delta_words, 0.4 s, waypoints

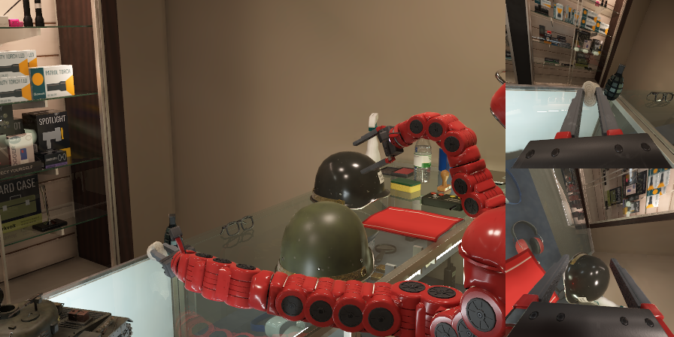R 320 398 1814, -62 51 60, -19 -84 51, 80. L -243 550 1455, -51 9 85, 80 -31 51, 23. Camera 1577, 0 23 97, 100 2 0

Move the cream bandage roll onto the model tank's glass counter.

R right 1 up 7 L right 1 up 6 tipaway 0 close 2
